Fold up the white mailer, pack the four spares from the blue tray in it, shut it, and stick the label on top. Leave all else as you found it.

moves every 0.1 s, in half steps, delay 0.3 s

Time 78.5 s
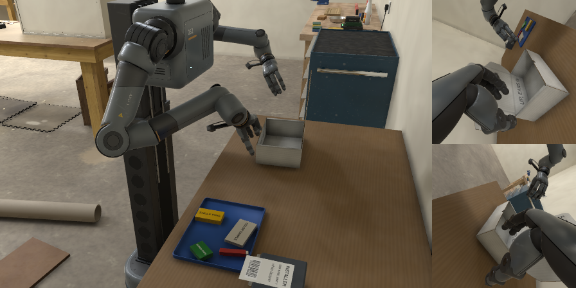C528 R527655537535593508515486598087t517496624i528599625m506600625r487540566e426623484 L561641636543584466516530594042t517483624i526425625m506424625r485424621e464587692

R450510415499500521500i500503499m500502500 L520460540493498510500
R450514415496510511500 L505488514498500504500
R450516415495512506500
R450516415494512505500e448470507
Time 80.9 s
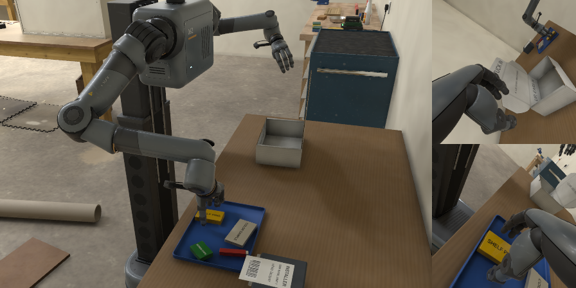C528 R491681477501600502529498596070t517503624i527588625m506590625r487540567e408607479 L569624652531585458506542590042t517483624i526425625m506424625r485424621e472590693

Rt500505500i500495500m500495500
Ri500495500m500495500
Rt500506500i500495500m500495500
Ri500495500m500495500
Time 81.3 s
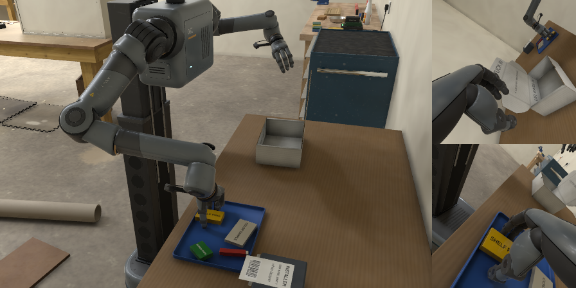C528 R491683477501600501529499596061t517504624i527581625m506584625r487540567e409608479 L569624652531585458506542590042t517483624i526425625m506424625r485424621e472590693

Rt500506500i500495500m500495500
Rt500507500i500495500m500495500
Ri500495500m500495500
Rt500507500i500495500m500495500
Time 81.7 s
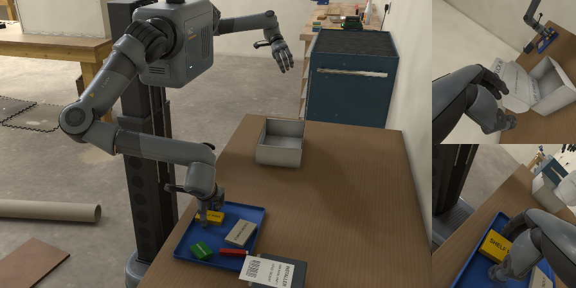C528 R491683477501600501529499596054t517506623i526575625m506577625r487540567e409608479 L569624652531585458506542590042t517483624i526425625m506424625r485424621e472590693

Rt500507500i500495500m500495500
Rt500508500i499495500m500495500
R497504500i499494500m500495500
Rt500503501i499494500m500499500
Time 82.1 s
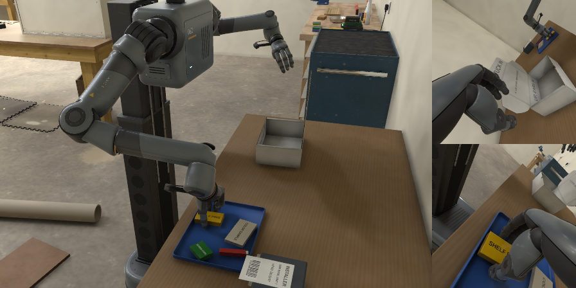C528 R491683477501600501529499596047t517508623i526571625m506571625r487540567e409608479 L569624652531585458506542590042t517483624i526425625m506424625r485424621e472590693

R499504498t501505500i500498499m500498499
R499504498t501511499i500496498m500496498r500500499
Rt501516499i500494498m500493498r500500497
Rt501517499i499493499m500493498
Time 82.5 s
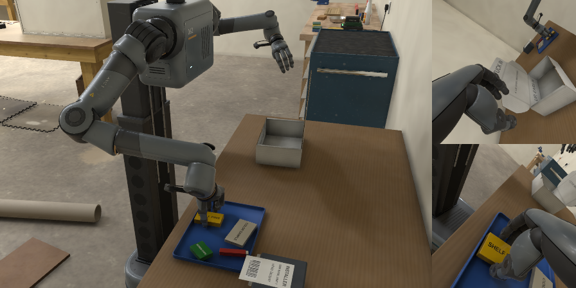C528 R491683477501600502529498596042t516509623i525567625m506568625r487540567e409608479 L569624652531585458506542590042t517483624i526425625m506424625r485424621e472590693

Ri499492499m500493498r500500497
Ri499492498r500500497
R498502501r500500497
hold
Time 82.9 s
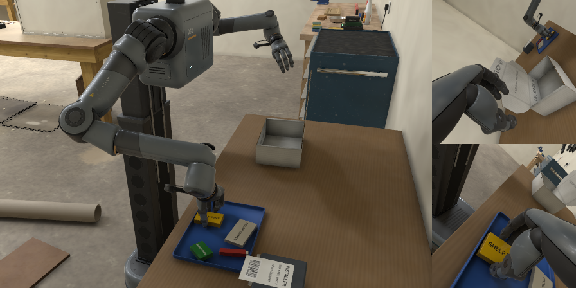C528 R491683477501600501529499596040t516511623i525567625m506567625r487540564e409608479 L569624652531585458506542590042t517483624i526425625m506424625r485424621e472590693

R498492501r500500497
R498478501
R500450500
R500418500r500501498
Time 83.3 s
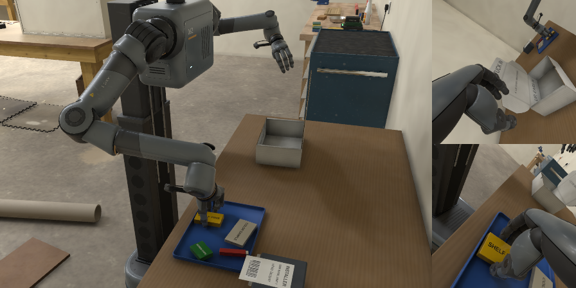C528 R491683477501600501529499596040t516510624i525566625m506567625r487540561e409607479 L569624652531585458506542590042t517483624i526425625m506424625r485424621e472590693

R498422501
R500462500
Rr500502499
hold
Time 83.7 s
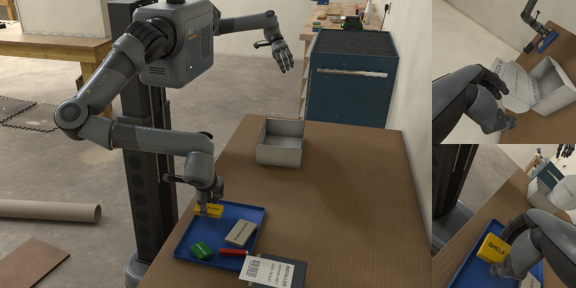C528 R491672477501600502529498596040t516511624i525567625m506567625r487541558e406604478 L569624652531585458506542590042t517483624i526425625m506424625r485424621e472590693

hold
hold
R528492534
R558486566500498500500
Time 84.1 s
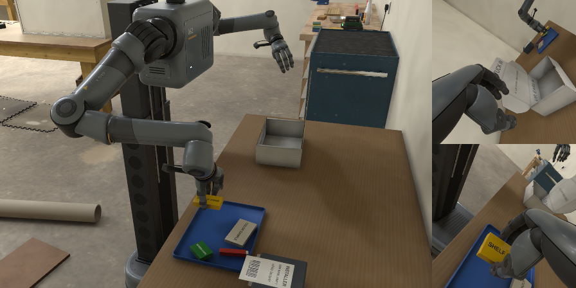C528 R491668477501600502529498596040t516511624i525567625m506567625r486543556e405602477 L569624652531585458506542590042t517483624i526425625m506424625r485424621e472590693

R571484576
R571484576
R570484578500498500500
R567484577
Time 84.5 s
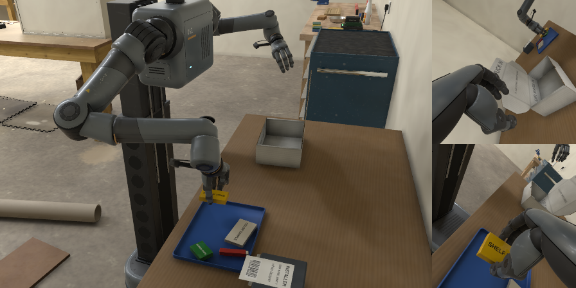C528 R497666484501600502529498596040t516511624i525567625m506567625r486543556e409604476 L569624652531585458507542590042t517483624i526425625m506424625r485424621e472590693

R568484576e566542500
R568484576e572544505
R568484576502498499500e578538506
R568484576e581532511
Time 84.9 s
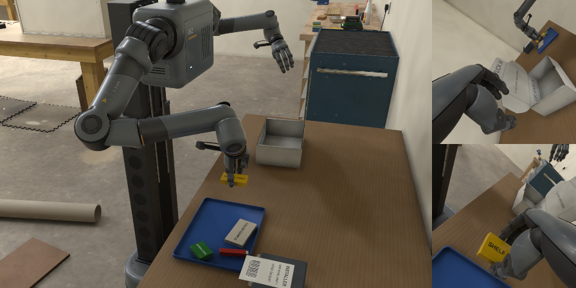C528 R513663502500600502527499596040t516511624i525567625m506567625r486543556e422611473 L569624652531585458506542590042t517483624i526425625m506424625r485424621e472590693

R568484576e585530515
R568484576499498498500e586528520
R564486580
R557490585
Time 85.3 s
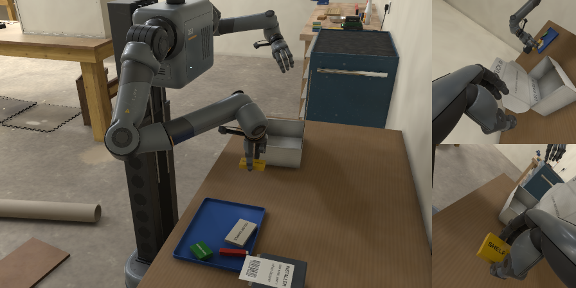C528 R528660519500600502526498596040t516511624i525567625m506567625r486543556e439620475 L569624652531585458506542590042t517483624i526425625m506424625r485424621e472590693

R549494591502500499500
R542498594
R537502595
R537502595e559512553
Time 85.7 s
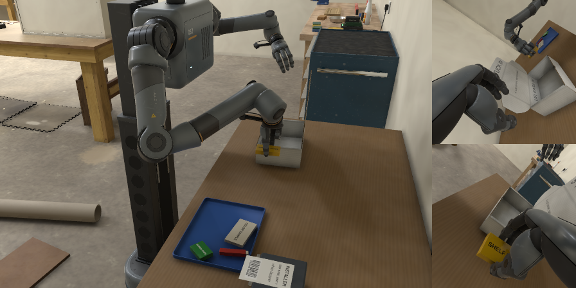C528 R542657537500600501526499597040t516511624i525567625m506567625r486543556e459625480 L569624652531585458506542590042t517483624i526425625m506424625r485424621e472590693

R536502596e557510557
R536502596e557504557
R536502596502498499500e560494555
R536502596e569478538
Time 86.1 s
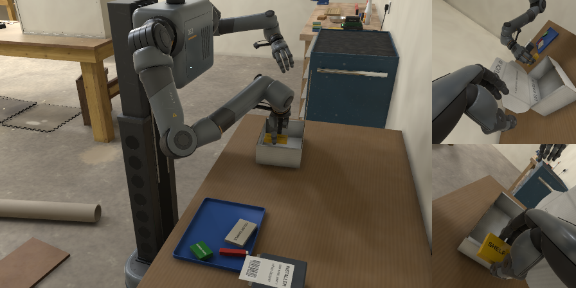C528 R552657561500600502525498597040t516511624i525567625m506567625r486543556e476628494 L569624652531585458506542590042t517483624i526425625m506424625r485424621e472590693

R536506596e579462520
R534516590e577456519
R527546568e548474529
R517578542
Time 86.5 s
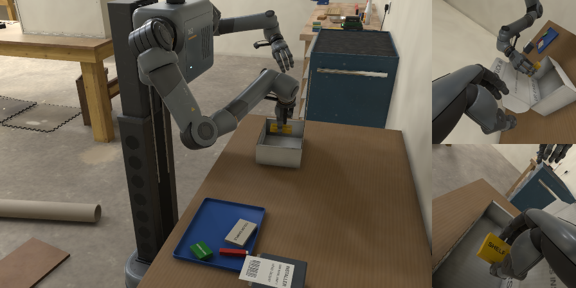C528 R559658580500600502524498597040t516511624i525567625m506567625r486543556e487626502 L569624652531585458506542590042t517483624i526425625m506424625r485424621e472590693

R507596520
R501596502
R499566496
R498532497
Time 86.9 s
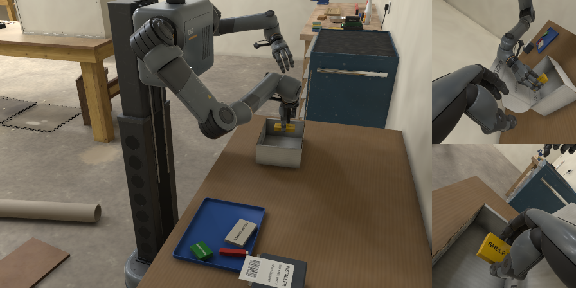C528 R565670597500600502524498597040t516511624i525567625m506567625r486543556e498621511 L569624652531585458506542590042t517483624i526425625m506424625r485424621e472590693

R499514498
R502512499
R500508500
hold
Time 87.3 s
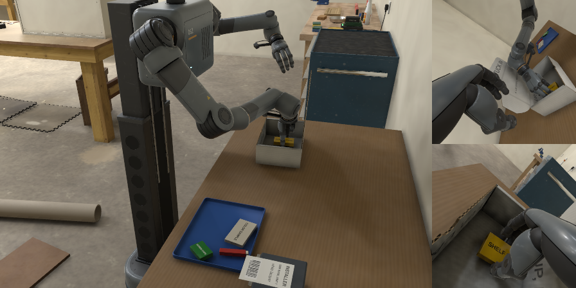C528 R565682597500600502524498597040t516511624i525567625m506567625r486543556e497622512 L569624652531585458506542590042t517483624i526425625m506424625r485424621e472590693

hold
hold
R500500497t501508499i500497499m500497499
R500498497t499500500i500499500m500499500
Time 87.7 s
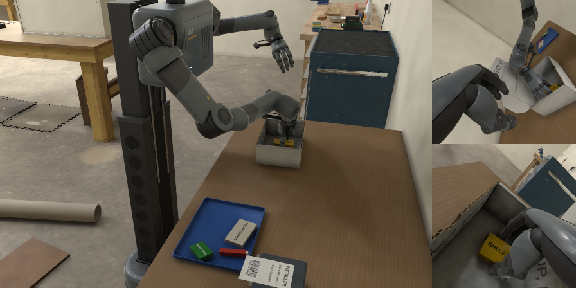C528 R565684597500600502525498597040t516511624i525567625m506567625r486543556e497623513 L569624652531585458506542590042t517483624i526425625m506424625r485424621e472590693

R500498500t500499500i500501500m500501500
R500490500t500499500i500502500m500502500
R500454500t500499500i500502500m500502500
R499414498t500498500i500503500m500503500
R495398491t501494500i501512500m500512500r500498504
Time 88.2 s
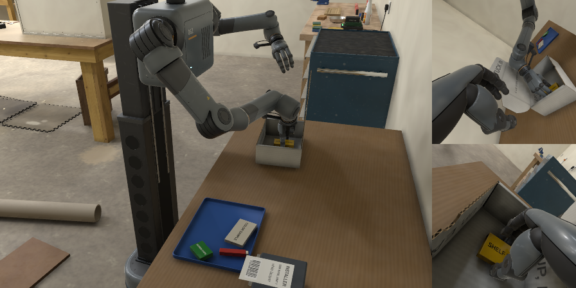C528 R565684596500600502525498597043t516509624i525568625m506569625r486543556e496623513 L569624652531585458506542590042t517483624i526425625m506424625r485424621e472590693

R490404477498498501500t501490500i502518500m500518500r500497506
R478432449498492501500t501487500i502520499m500520499r500498507
R468464419500486500500t500486498i502518499m500518499r500499506
R461486404500482500500t500491499m500513500r500500504
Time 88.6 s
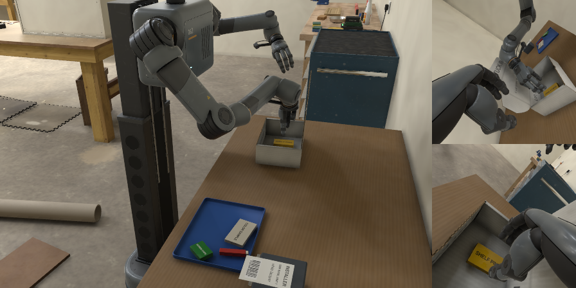C528 R564665595501600502525497597056t516505624i526577625m506577625r487542558e498621508 L569624652531585458506542590042t517483624i526425625m506424625r485424621e472590693

R459494400500482503500t500497500i501507500m500507500
R458498399500484503500t500501501r500500501
R459500400500484503500t500504501r500500501
R459500400500482503500
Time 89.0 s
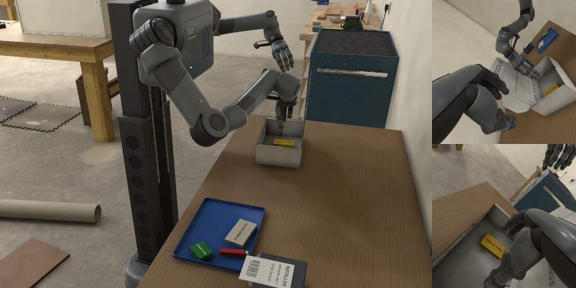C528 R556657574501600502513498599094t516489622i528599624m506600625r487540566e491619490 L569624652531585458507542590042t517483624i526425625m506424625r485424621e472590693

R459500400500482500500
R460500399500484500500
R459502398500484503500
R460504399500476503500
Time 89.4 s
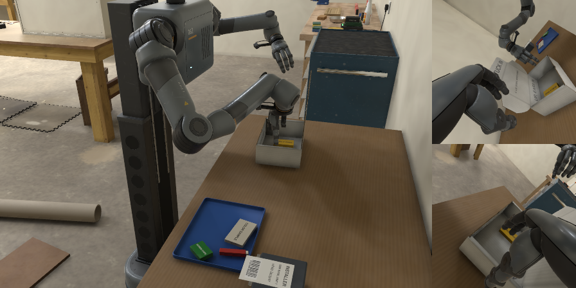C528 R549657555501600502501498600091t517493624i528600625m506600625r487540567e482616479 L569624652531585458506542590042t517483624i526425625m506424625r485424621e472590693

R462506401500468503500
R462510398500466503500
R464510397500464500500
R464510397500462500500
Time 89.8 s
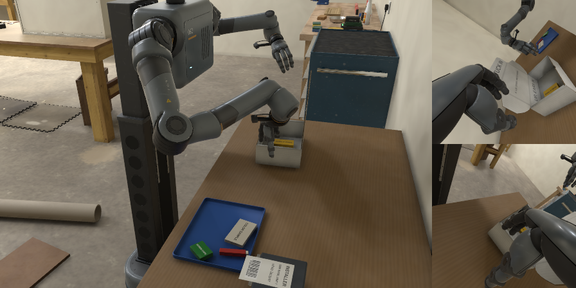C528 R539657530500600502482498598091t517493624i528600625m506600625r487540567e469608465 L569624652531585458506542590042t517483624i526425625m506424625r485424621e472590693

R462512398500462503500
R462512398500464503500
R462510398498464501500
R462510398500462500500
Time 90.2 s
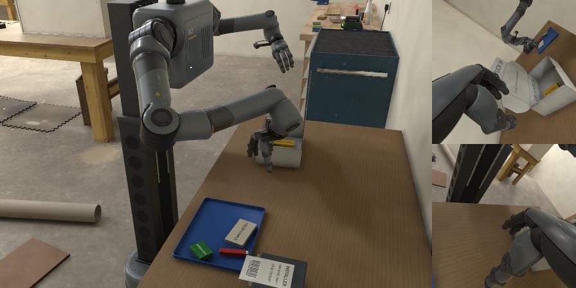C528 R532658511500600502459498591091t517493624i528600625m506600625r487540567e464603460 L569624652531585458506542590042t517483624i526425625m506424625r485424621e472590693

R462510398501462502500
R462510398498464501500
R463510400498464501500e492460483
R467510407498460501500e499456483
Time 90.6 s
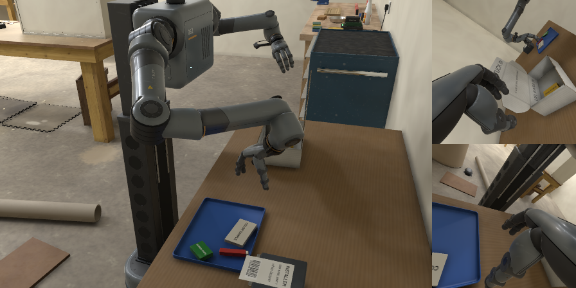C528 R523660486499600502432498573091t517493624i528600625m506600625r487540567e459595455 L569624652531585458506542590042t517483624i526425625m506424625r485424621e472590693

R471514416500462500500e502460486
R475544438500476500500e505488496
R484568459
R493550480
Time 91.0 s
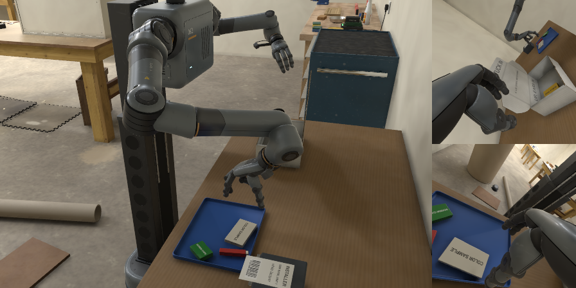C528 R516663465499600502414498551091t517493624i528600625m506600625r487540567e458587452 L569624652531585458506542590042t517483624i526425625m506424625r485424621e472590693

R498518494
hold
hold
hold
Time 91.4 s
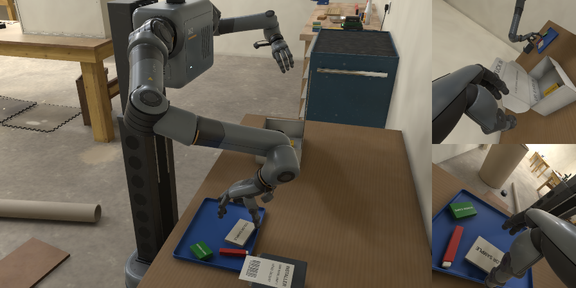C528 R514672459498600501412498548091t517493624i528600625m506600625r487540567e459589453 L569624652531585458506542590042t517483624i526425625m506424625r485424621e472590693

hold
R490514510507500512500
R482528516511502521500
R489532511508502517500
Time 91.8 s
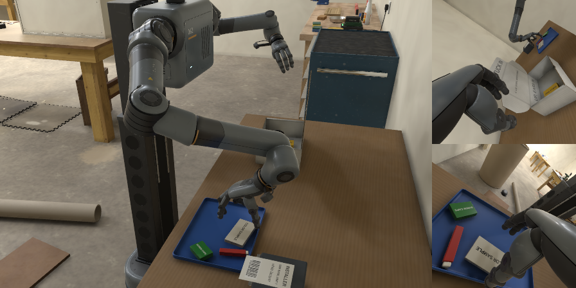C528 R513672459499600501412498548091t517493624i528600625m506600625r487540567e459589453 L569624652531585458506542590042t517483624i526425625m506424625r485424621e472590693

R495528504
R498520501
R498514501
R492506503
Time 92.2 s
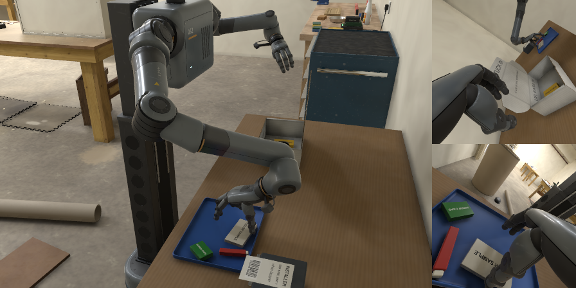C528 R510679462487599507413486548091t517493624i528600625m506600625r487540567e463595456 L569624652531585458506542590042t517483624i526425625m506424625r485424621e472590693

R486502508
R485500509
R482500509
R482500509
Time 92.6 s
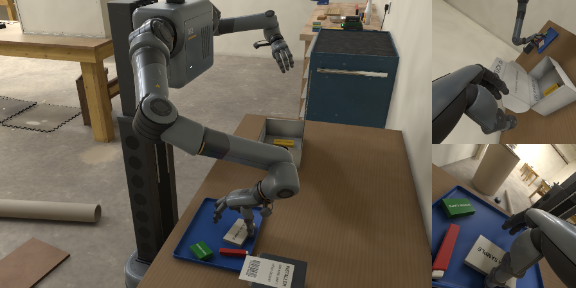C528 R509681463488599507413486548091t517493623i528600625m506600625r487540567e462595456 L569624652531585458506542590042t517483624i526425625m506424625r485424621e472590693

R485498509
R494488505
R503476498500500497500
R519464488493500488500
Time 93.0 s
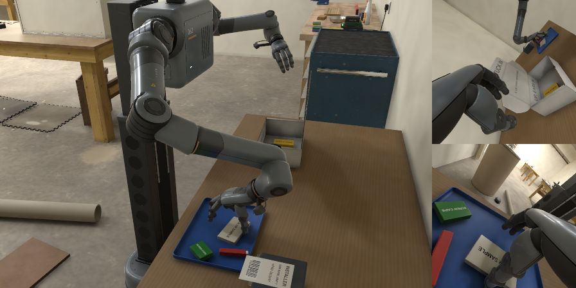C528 R506681465488599506413486548091t517493623i528600625m506600625r487540567e459594455 L569624652531585458506542590042t517483624i526425625m506424625r485424621e472590693

R527460486490500480500
R520472490492500486500
hold
hold
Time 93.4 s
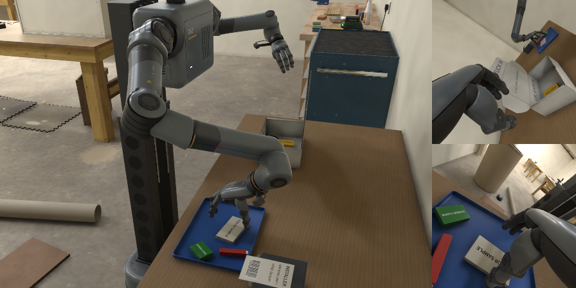C528 R508675463494600503413493548091t517493623i528600625m506600625r487540567e457591453 L569624652531585458506542590042t517483624i526425625m506424625r485424621e472590693

hold
R498526501500502500500t500506500i499495500m500496500
R497548502500504500500
R497550502i500495500m500495500
